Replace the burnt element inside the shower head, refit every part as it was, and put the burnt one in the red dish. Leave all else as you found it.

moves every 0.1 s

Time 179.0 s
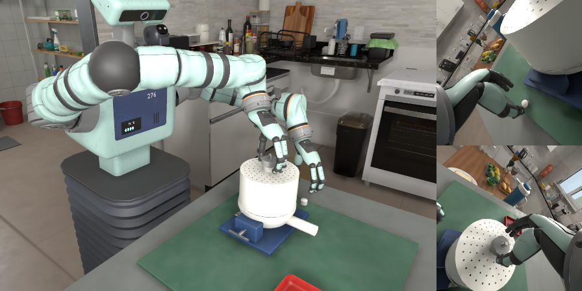C524 R528578405500600500537500407049t508507604i520569605m506569605e454525389 L556606428500600500454500589045t513489605i520432606m505431605e549578521

R503498504t506499501
Rt505501501
Rt504502500
Rt503503500
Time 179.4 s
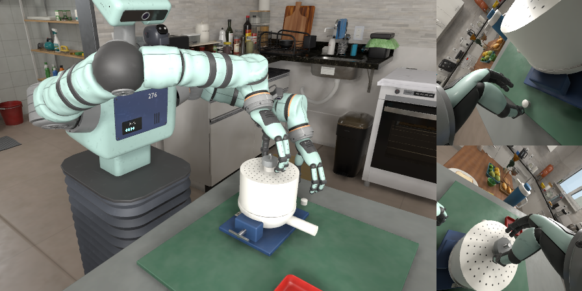C524 R529578405500600500537500407050t514506604i520569605m506569605e455525390 L556606427500600500454500589045t513489605i520432606m505431605e549578521

Rt502504500
R504499500t501504500
R513500499t500505500
R516501493
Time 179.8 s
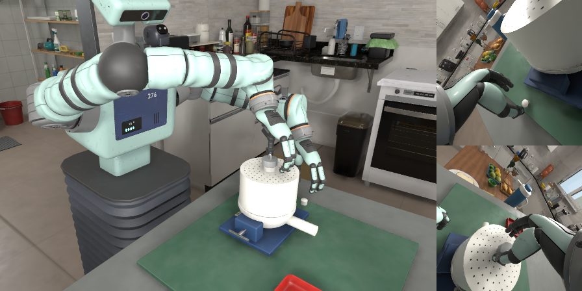C524 R533579405500600500537500407049t515507605i520569605m506569605e457526392 L556606428500600500454500589045t513489605i520432606m505431605e549578521

R513500484t499506500e506511501
R504499478e498509492
R492499478t498506500e491503486
R481498484t497504500e487499483 Le499504498
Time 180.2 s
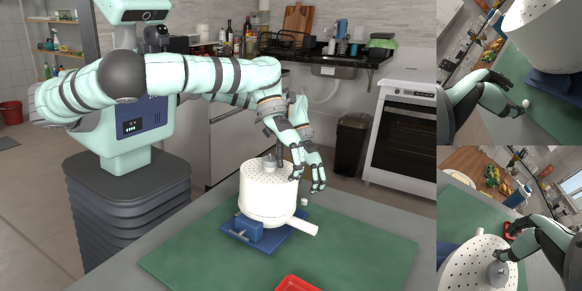C524 R534579396500600500536500407042t516514605i520569605m506569605e456528390 L557606427500600500454500589045t513489605i520432606m505431605e549578521

R474499496t495501500
R476498508t496498500
R484498519t496493500
R495499523t499493500
